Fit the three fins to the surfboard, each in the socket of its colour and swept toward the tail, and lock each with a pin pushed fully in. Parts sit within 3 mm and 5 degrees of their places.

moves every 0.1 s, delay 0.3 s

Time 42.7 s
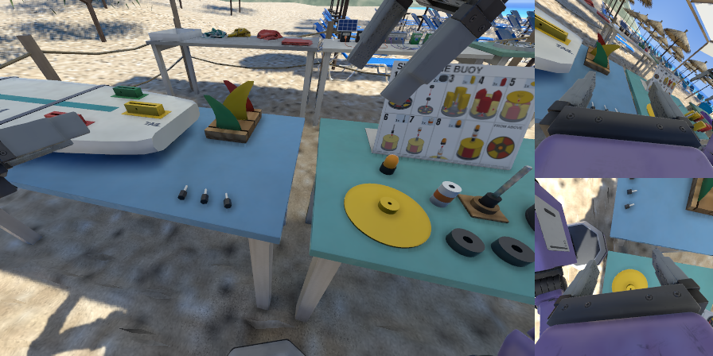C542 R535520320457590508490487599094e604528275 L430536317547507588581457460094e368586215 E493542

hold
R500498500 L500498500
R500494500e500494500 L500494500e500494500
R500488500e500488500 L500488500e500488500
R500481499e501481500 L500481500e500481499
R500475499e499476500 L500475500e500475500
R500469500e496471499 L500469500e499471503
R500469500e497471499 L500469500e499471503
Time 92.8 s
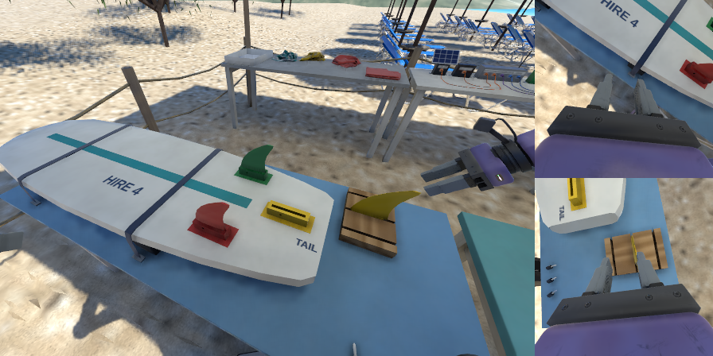C542 R606589341440576525540501592045e634580251 L390576295497577564600500504040e373590201 E493542

R493513505
R495507503
hold
R499501500
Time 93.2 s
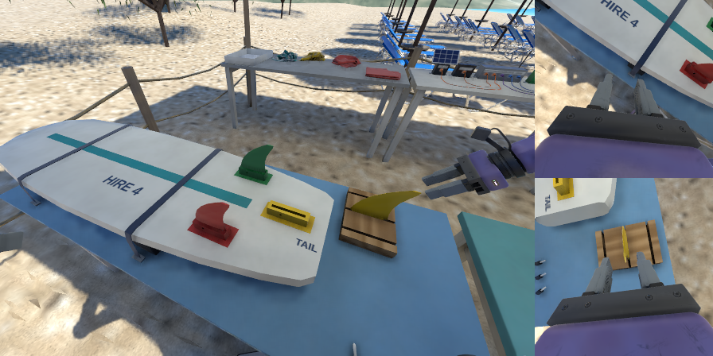C542 R608596344441577525540501592045e634580251 L390576295497577564600500504040e373590201 E493542

hold
hold
hold
R496506502
R491512504
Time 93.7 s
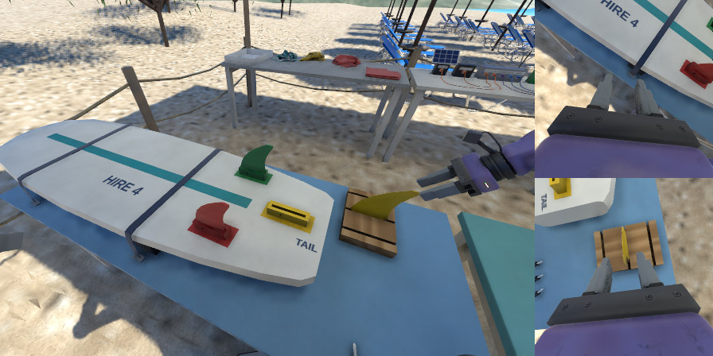C542 R607597345441577525540501592045e634580251 L390576295497577564600500504040e373590201 E493542

R482524508
R476531511501500500500
R475534512
R478530510
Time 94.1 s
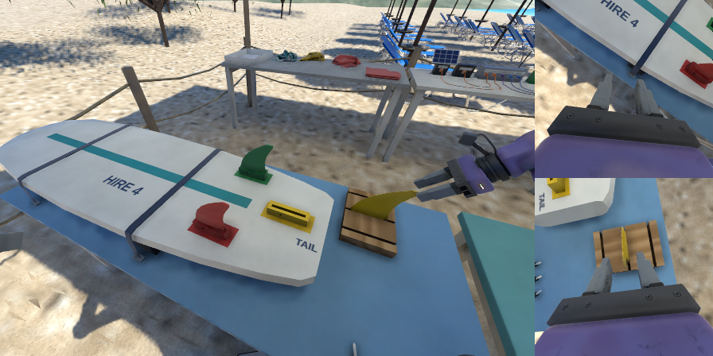C542 R605601346441577525540501592045e634580252 L390576295497577564600500504040e373590201 E493542

R484521507
R490513504
hold
hold
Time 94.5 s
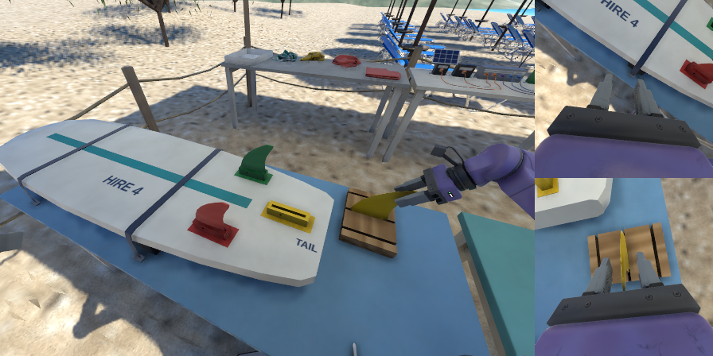C542 R598610350441577525540500592045e634581252 L390576295497577564600500504040e373590201 E493542

hold
R500500500500500500460
R500500500500500500460
R500500500500500500460
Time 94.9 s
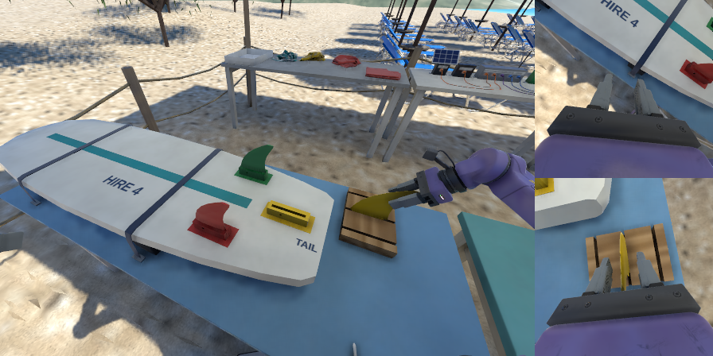C542 R596613350441577526540500592045e634580253 L390576295497577564600500504040e373590201 E493542

R500500500500500500485
hold
hold
R500494500
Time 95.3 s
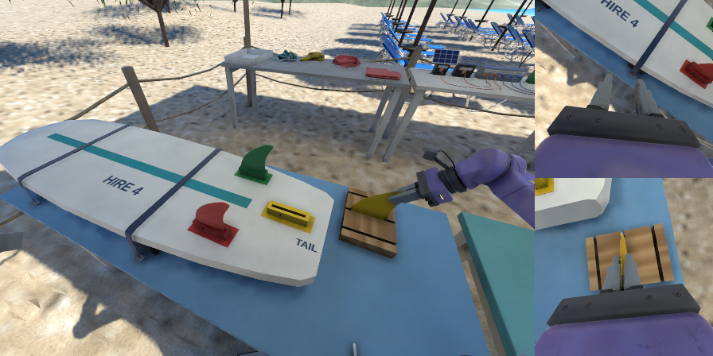C542 R596613350441577526540500592008e634580253 L390576295497577564600500504040e373590201 E493542

R499487500
R498473501
R495461502
R490448505500500501500
R484441506
R478438507
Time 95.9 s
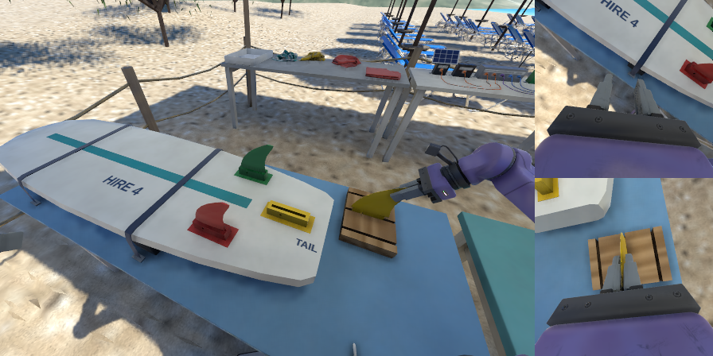C542 R595606351441577526540500592008e633579254 L390576295497577564600500504040e373590201 E493542

R473438506
R467441502
R462445497
R455454490e494487515
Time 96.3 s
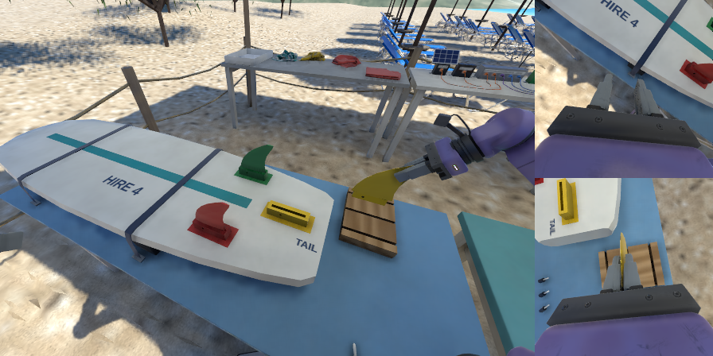C542 R589586353441577525540501592008e632574261 L390576295497577564600500504040e373590201 E493542

R450463485
R444476481
R440485480
R436492479
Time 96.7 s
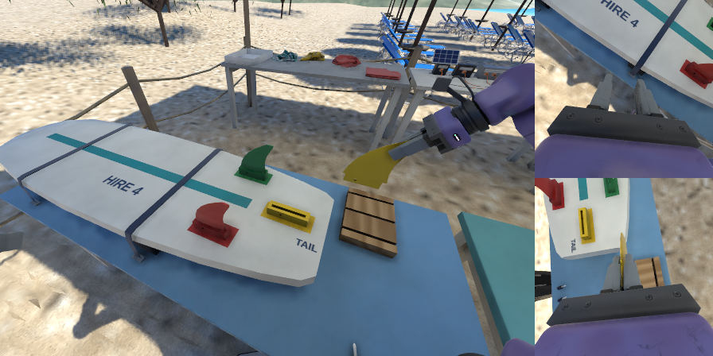C542 R575569351441577525540500592008e630568267 L390576295497577564600500505040e373590201 E493542

R435496479
R434499478
R435502478
R438507479
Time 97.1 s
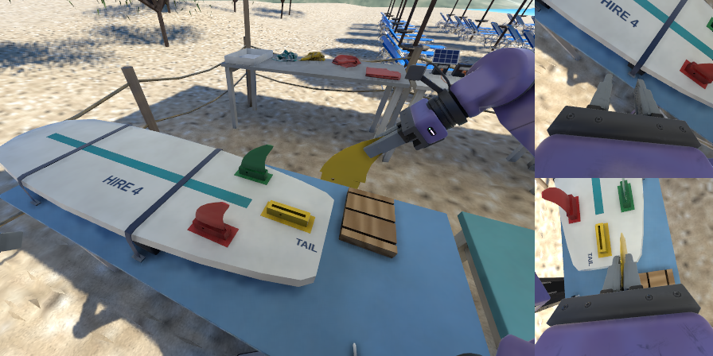C542 R554565344441577525540500592008e628565270 L390576295497577564600500505040e373590201 E493542

R444513482
R456522486
R469527490
R484527495
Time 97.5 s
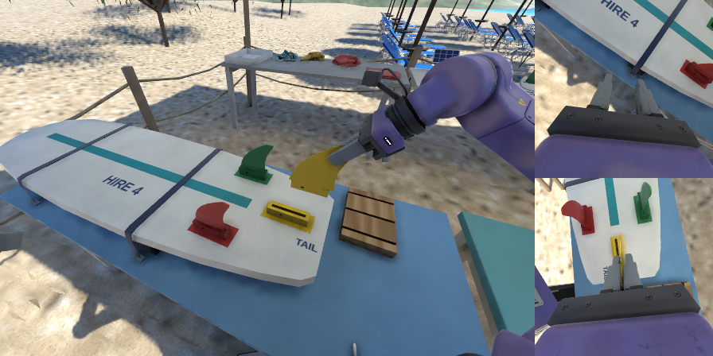C542 R535566338441577525540500592008e626562275 L390576295497577564600500505040e373590201 E493542

R494524498500501500500
R499516499
R500509500
R500504500
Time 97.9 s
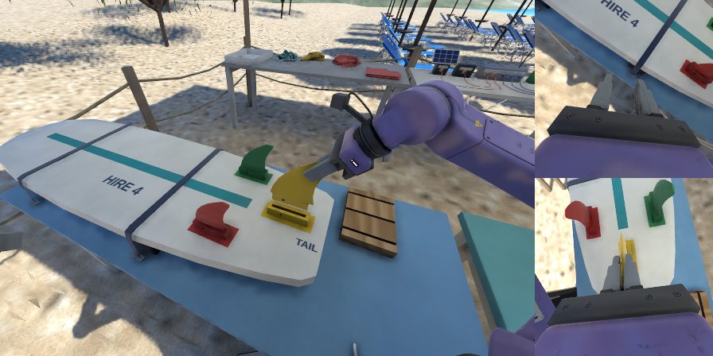C542 R525575334441576525540500592008e624561278 L390576295497577564600500504040e373590201 E493542

hold
hold
hold
hold
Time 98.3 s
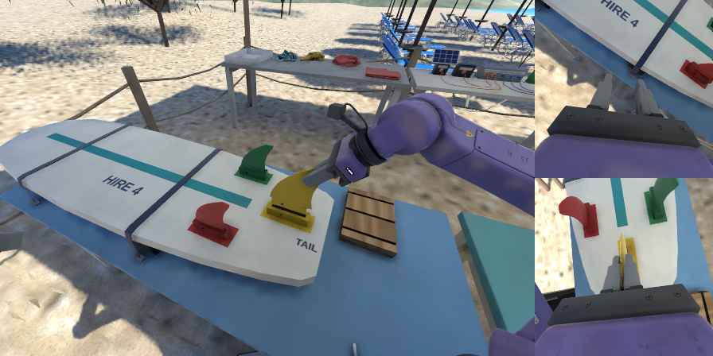C542 R524578334441577526541500591008e624562278 L390576295497577564600500504040e373590201 E493542

R500501500
R500503501
R499506501
R500507501
R500507500
R500506499
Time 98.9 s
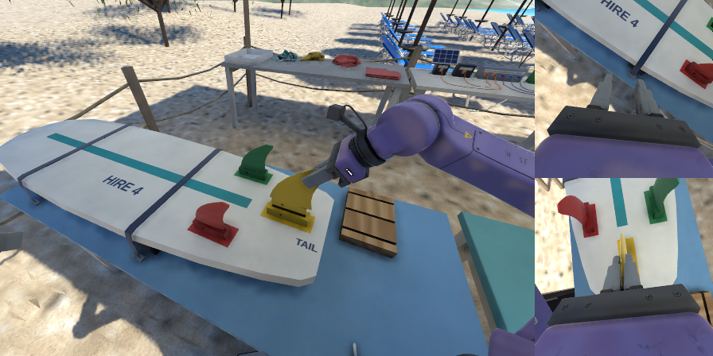C542 R524579335441577526541500591008e624562278 L390576295497577564600500504040e373590201 E493542

R500506499
R500507500
R500507500
R500507500
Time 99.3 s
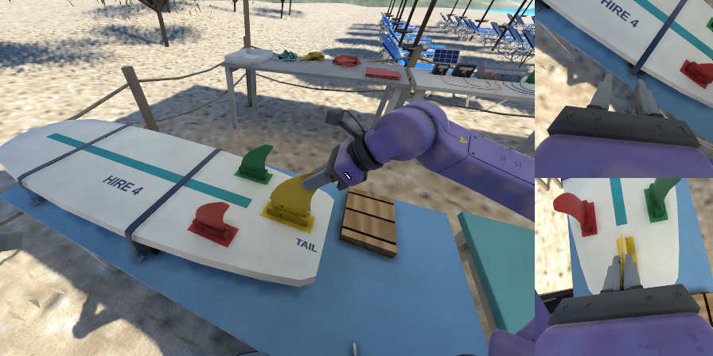C542 R524581335441577526541500591008e624563277 L390576295497577564600500504040e373590201 E493542

R500507500
R500507500
R500507500
R500507500
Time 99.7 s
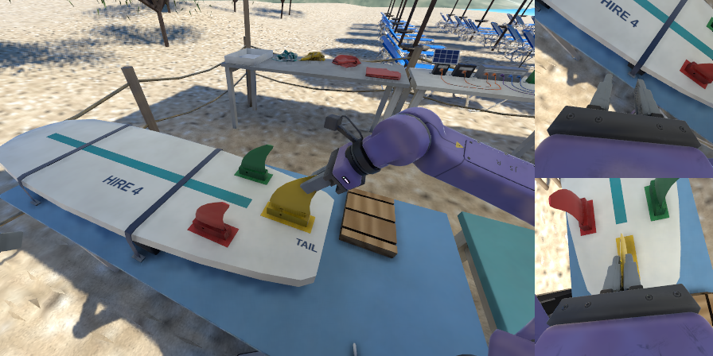C542 R524584335441577526541500591008e625564277 L390576295497577564600500504040e373590201 E493542

R500507500
R500506500
hold
hold
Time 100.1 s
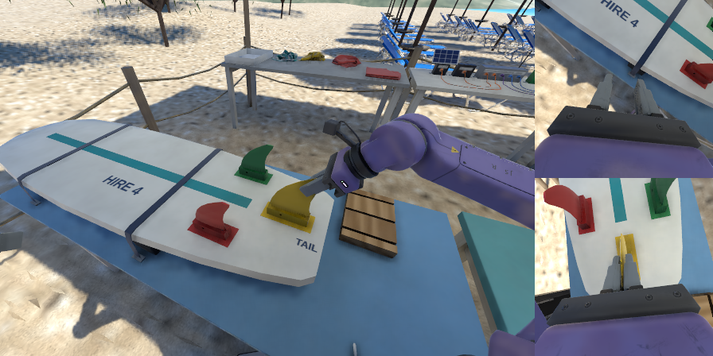C542 R524587335441577526541500591008e625565277 L390576295497577564600500504040e373590201 E493542

hold
R500500501500500500500
hold
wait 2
R500500500
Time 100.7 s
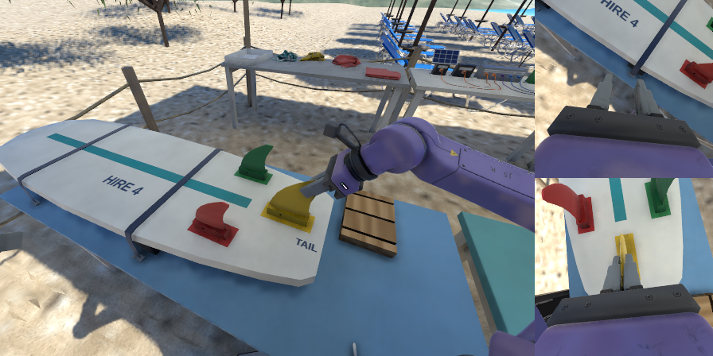C542 R524587335441576526541500591008e626565276 L390576295497577564600500504040e373590201 E493542

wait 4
R500500500500500500510
R500500500500500500506
hold
hold
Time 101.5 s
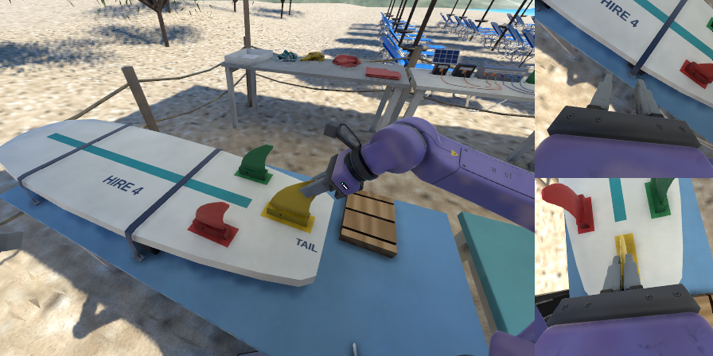C542 R525587335441576526541500591008e626565276 L390576295497577564600500504040e373590201 E493542

R502498499
R505494498
R511484495
R520471491
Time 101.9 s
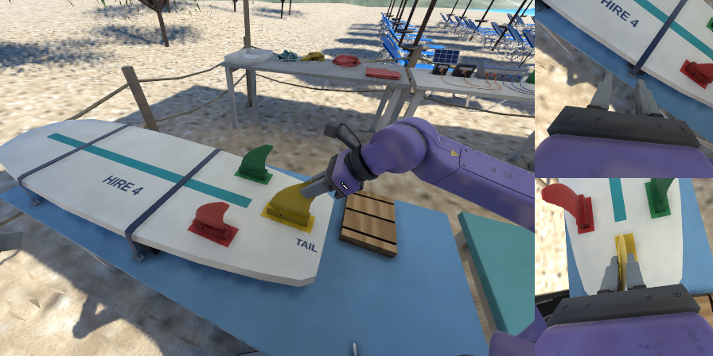C542 R525587335441576526541500591014e626565276 L390576295497577564600500504040e373590201 E493542

R529461488500501500531
R536457486500502499500
R540463488500506499500
R542475492499511499500
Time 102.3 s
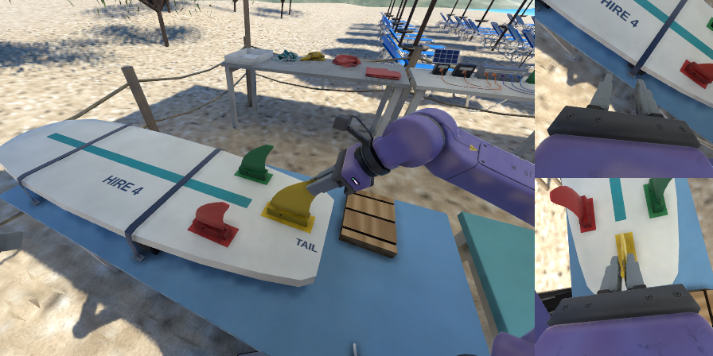C542 R529581333441576526541500591014e627565274 L390576295497577564600500504040e373590201 E493542

R543489497499517500500
R543500500499521500500
R544506502500523500500
R544509502500524499500
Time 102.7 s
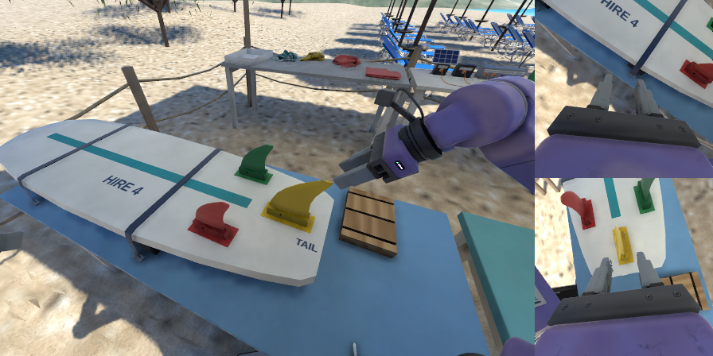C542 R544569329444577532551500586045e631568264 L390576295497577564600500504040e373590201 E493542

R544509502500524499500
R541509502500523499500
R536508502500519499500
R527506501499514499500
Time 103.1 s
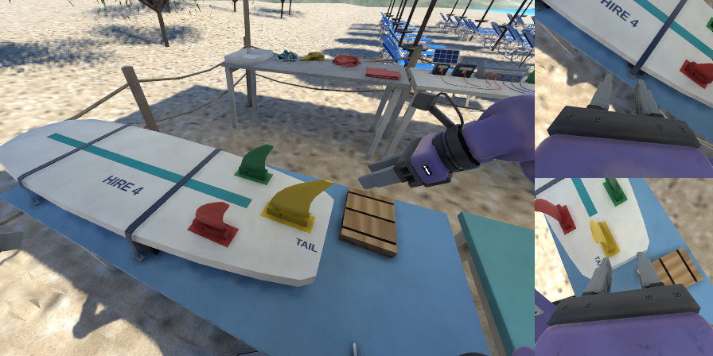C542 R559571330455576546572500569045e633576255 L390576295497577564600500504040e373590201 E493542

R517504501499509500500
hold
R502501500500502500500
R500500500
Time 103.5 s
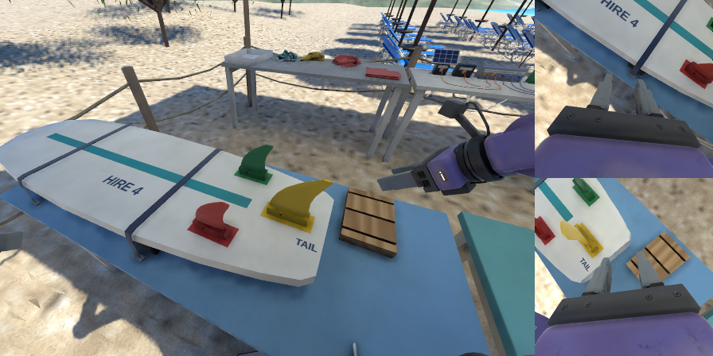C542 R569574330465577554584500555045e634580250 L390576295497577564600500504040e373590201 E493542

hold
hold
B499500498
B495500492
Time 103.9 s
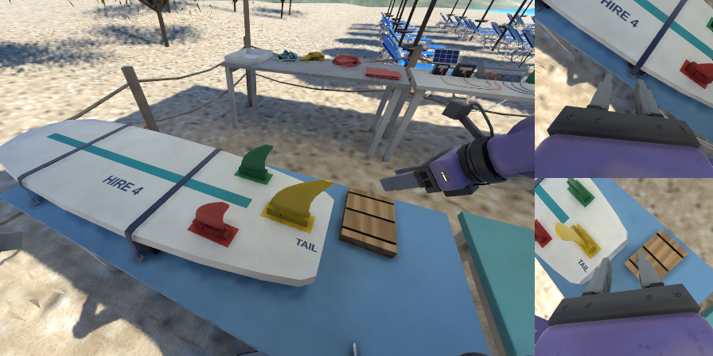C542 R570574330466577554585500553045e634581250 L390576295497577564600500504040e373590201 E493542

B489500481
R501499498 L501499499 B482501469
R502499497 B475501458
B469501449
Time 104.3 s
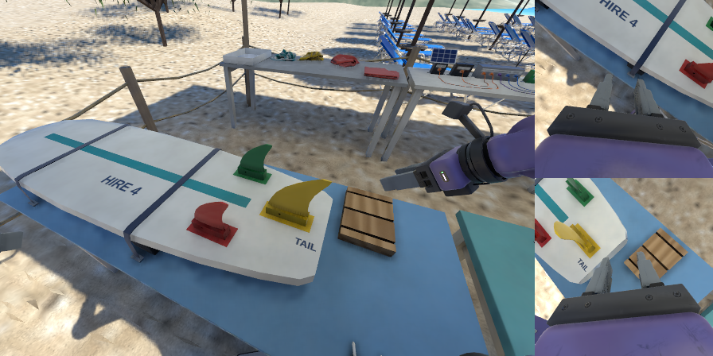C542 R570574330466577554585500553045e634580249 L390576295497577564600500504040e374590200 E493542

L501499500 B464502441
L500500500 B460503431
B456503425
R501500499 B453503422
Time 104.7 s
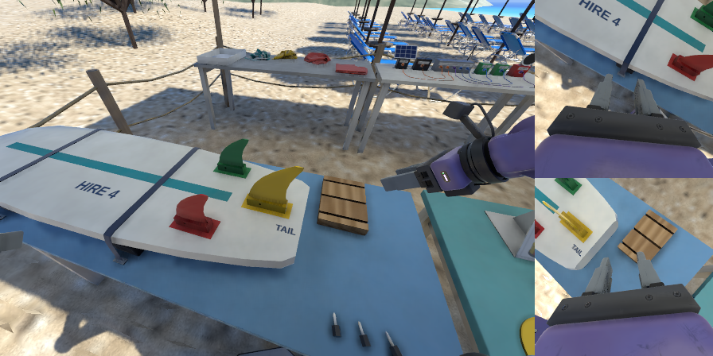C542 R570574330466577554585500553045e634581249 L390576295497577564600500504040e373590201 E493542

B451504418
R500499498 L500500499 B450504413
B449504414
B449504416
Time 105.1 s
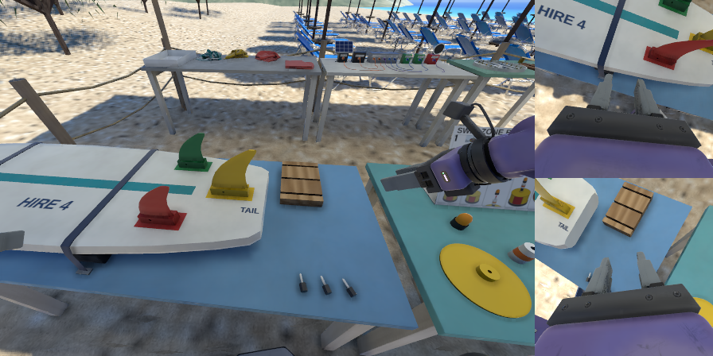C542 R570574330466577554585500553045e634581249 L390576296497577564600500505040e373590201 E493542

L499500500 B450504417
B453504420
B456504426
B460503433
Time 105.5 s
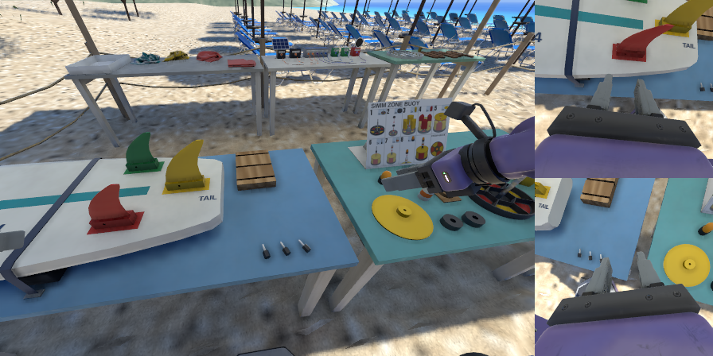C542 R570574330466577554585500553045e633581256 L390576296497577564600500505040e373590200 E493542

B464503442
R499500501 L499500500 B469502451
B475502459
L499500500 B482501470
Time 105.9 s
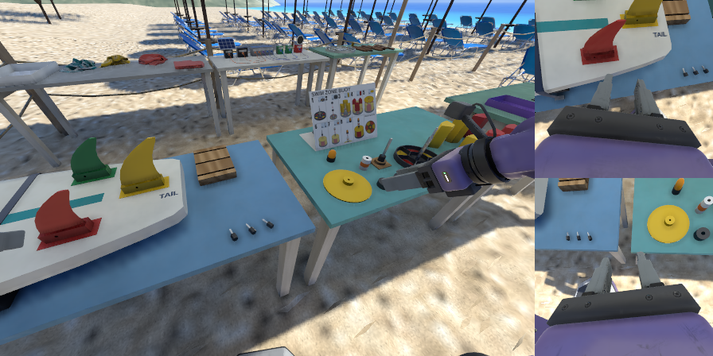C542 R570574330466577554585500553045e633581254 L390576296497577564600500505040e373590201 E493542

R498501502 B488501480
B494501490
L499501500
R499500501
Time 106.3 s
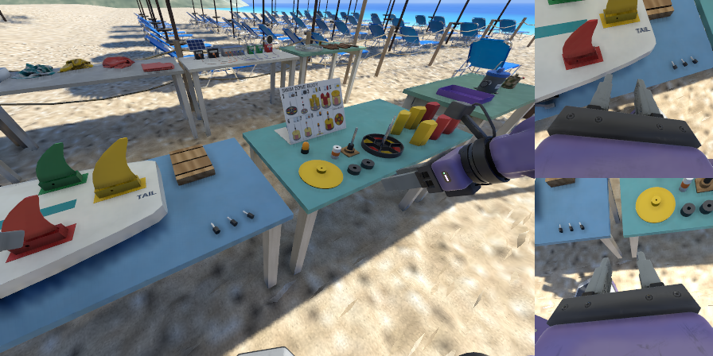C542 R570574330466577554585500553045e634581251 L390575296497577564600500505040e373590202 E493542

hold
hold
hold
hold
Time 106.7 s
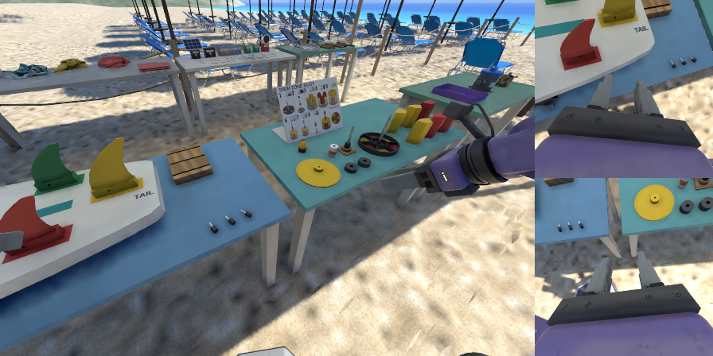C542 R570574330466577554585500553045e634581249 L390576295497577564600500504040e373590201 E493542

hold
B500500500 E501500
E516497
E545493
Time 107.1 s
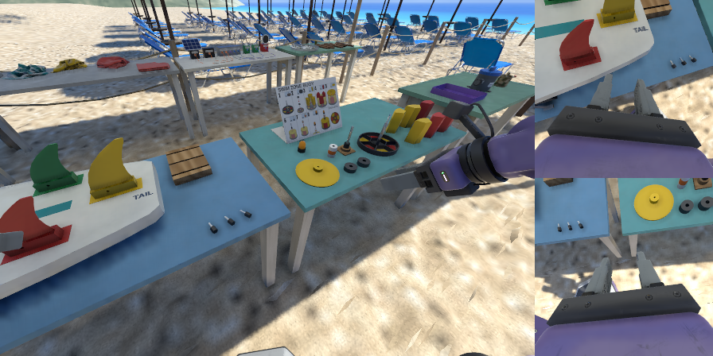C542 R570574330466577554585500553045e634581250 L390576295497577564600500504040e373590201 E493542

E579487
E607483
E618481
E610482
E582487
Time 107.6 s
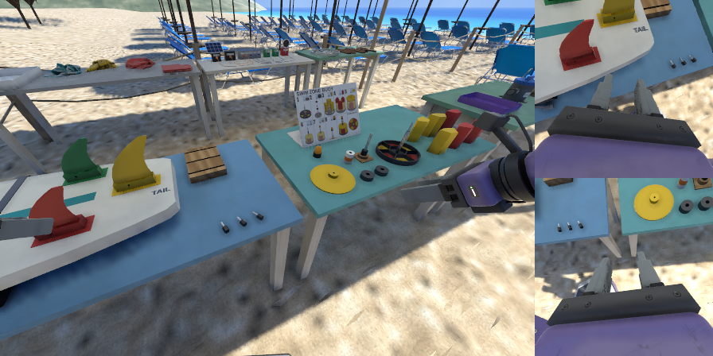C541 R587574315476577559593500537045e635581225 L404576314509577563599500486040e370591225 E503541

hold
hold
hold
hold
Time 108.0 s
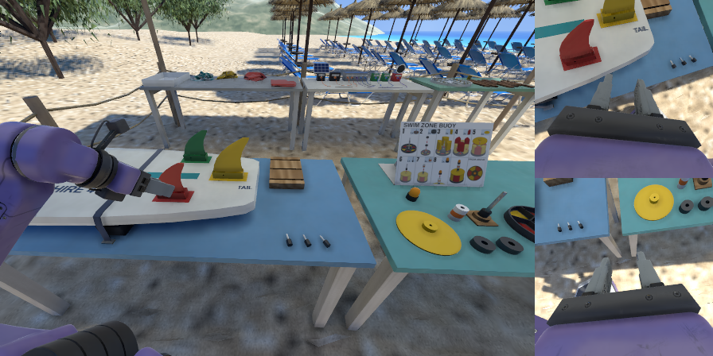C537 R613576275501577564600500498045e622582173 L443577345533577555586500449040e378592275 E526537

hold
hold
hold
L506501503499499501500
L514502505497498502500
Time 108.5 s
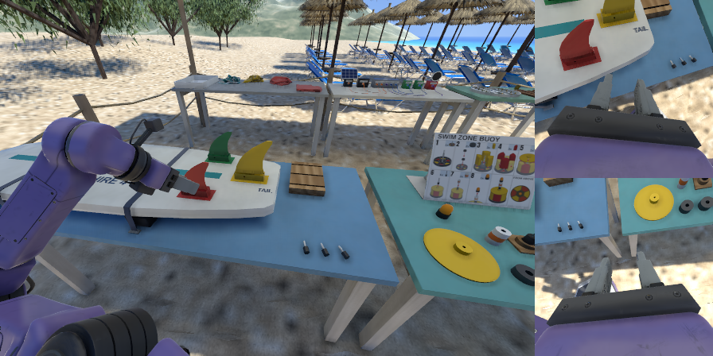C536 R616576267506577564600500490045e618583164 L452578349537577552582500443040e381592284 E530536

L527506507496495503500
L538511507496493503500
L547516505496491502500
L552520504497490502500
L555523501497490501500
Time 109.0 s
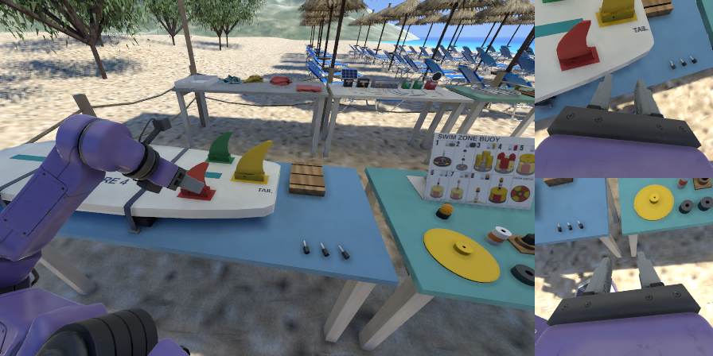C536 R616576267506577564600500490045e618583164 L456578350534579551583500444040e382589289 E530536

L557526499498490501500
L557527495499489500500
L556529493500489500500
L556530491501489500500
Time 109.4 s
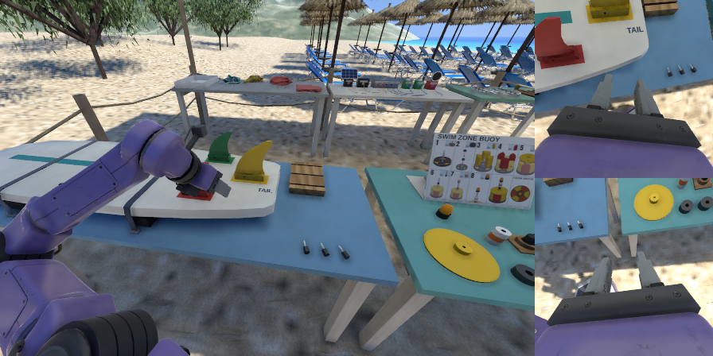C536 R616576267506577564600500490045e618583164 L475586352525582551590500456040e390577306 E530536

L555532490502490499500
L555533488502490499500e558484541
L554534487503489499500e564490539
L554535485503489499500e570492535
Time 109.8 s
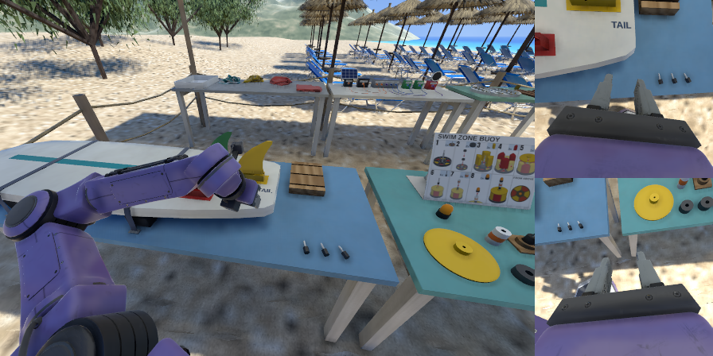C536 R616576267506577564600500490045e618583164 L494595350518582554595501468040e405568321 E530536

L554536484504489499500e575494529
L552536484504490498500
L549536485504491499500
L543537487504492499500
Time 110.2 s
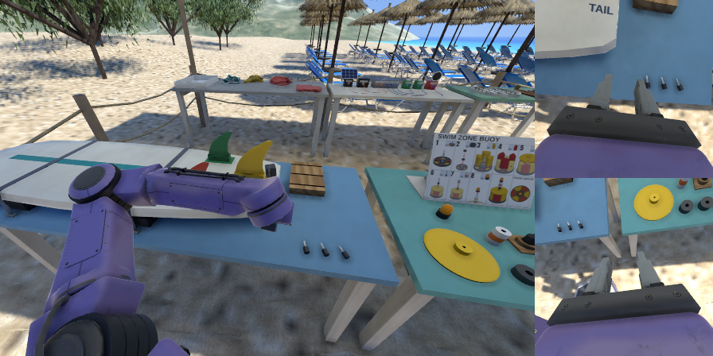C536 R616576267506577564600500490045e618583164 L510606346512581558598501479040e421565331 E530536

L535537490504493499500
L525535494504495499500
L514533497503497499500
L506528501
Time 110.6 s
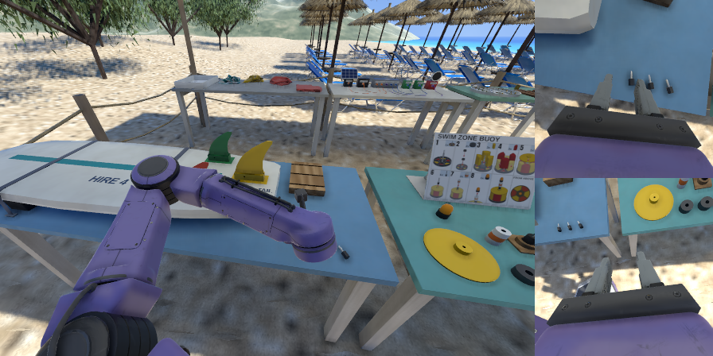C536 R616576267506577564600500490045e618583164 L527618341506578562599501490040e446565337 E530536

L502522503
L500514503
L500508502
hold
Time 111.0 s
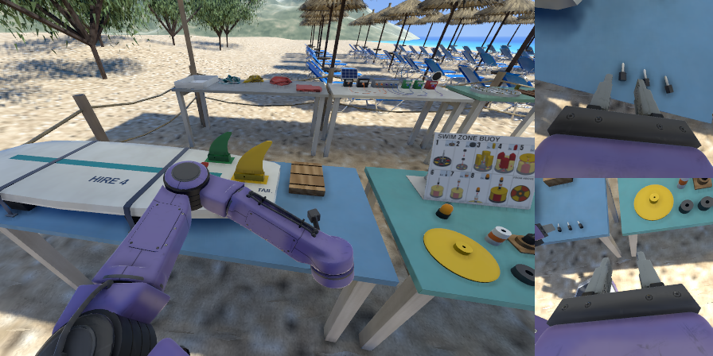C536 R616576267506577564600500490045e618583164 L534630339503575566600500495040e458571338 E530536

hold
hold
L500504503500498500500
L500509506500496500500
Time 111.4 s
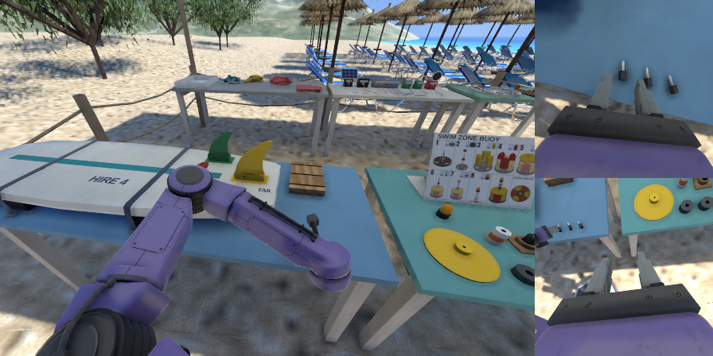C536 R616576267506577564600500490045e618583164 L534633340504575566600500495040e458572338 E530536

L501517511500493500500
L501522514500492500500
L501523514500493500500
L500520511
L500514507500498500500
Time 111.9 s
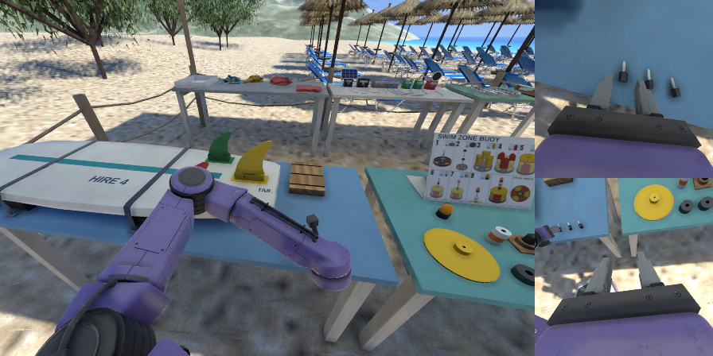C536 R616576267506577564600500490045e618583164 L534636342501575566600500499040e459573338 E530536

L499509504
hold
hold
L500500501
